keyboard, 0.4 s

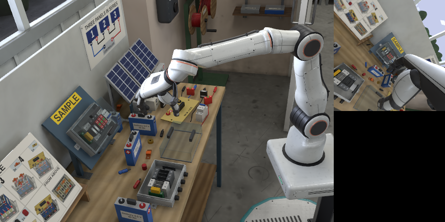R -94 757 1064, 11 95 31, -95 0 32, 102, tips 21 4 176, 34 128 178, 9 128 178, -14 57 94, -30 55 85. Base. Camera 1102, -5 58 81, 100 9 0

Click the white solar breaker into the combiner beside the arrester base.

> w2 x1 B -37 -94 0.0
